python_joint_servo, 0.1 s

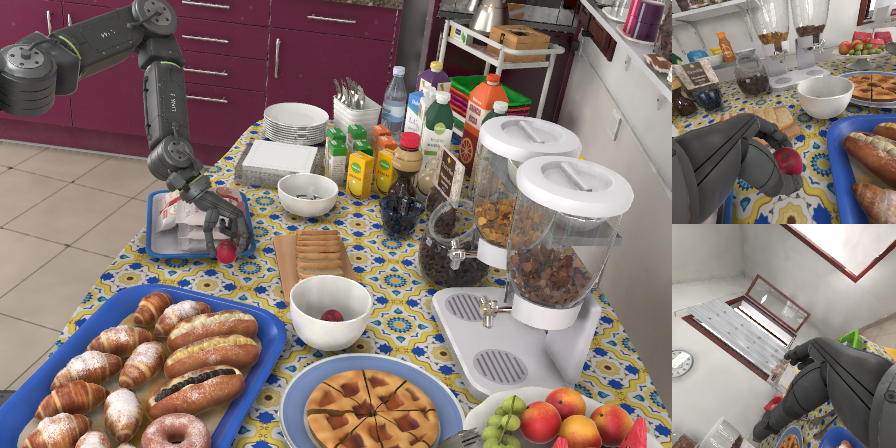R joints 15 24 -17 136 24 -39 105, 486 -57 1085, 32 93 16, 94 -33 4, 81, tips 13 -10 103, 18 89 104, 3 90 105, -11 90 102, -24 88 86. L joints 66 119 -113 136 -2 -41 146, 301 472 820, 46 -21 -86, -44 -90 -2, 33, tips 12 -14 104, 20 -58 105, 6 -62 106, -9 -35 47, -18 -35 43. Torso joints 654. Camera 1300 -162 1548, -65 58 -48, 63 77 9
right.servo_j([0.261, 0.417, -0.304, 2.371, 0.418, -0.674, 1.834])
right.gripper.move(0.081)
right.move_thumb(0.013, -0.010, 0.103)
right.move_index(0.018, 0.089, 0.104)
right.move_middle(0.003, 0.090, 0.105)
right.move_ring(-0.011, 0.090, 0.102)
right.move_little(-0.024, 0.088, 0.086)
left.servo_j([1.156, 2.070, -1.965, 2.368, -0.032, -0.714, 2.543])
left.gripper.move(0.033)
left.move_thumb(0.012, -0.014, 0.104)
left.move_index(0.020, -0.058, 0.105)
left.move_middle(0.006, -0.062, 0.106)
left.move_ring(-0.009, -0.035, 0.047)
left.move_little(-0.018, -0.035, 0.043)
torso.move(0.654)

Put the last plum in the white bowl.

right.servo_j([0.263, 0.417, -0.305, 2.370, 0.418, -0.676, 1.834])
left.servo_j([1.067, 2.016, -1.688, 2.352, 0.256, -0.782, 2.350])
left.gripper.move(0.018)
left.move_thumb(0.013, -0.025, 0.102)
left.move_index(0.020, -0.054, 0.104)
left.move_middle(0.005, -0.055, 0.104)
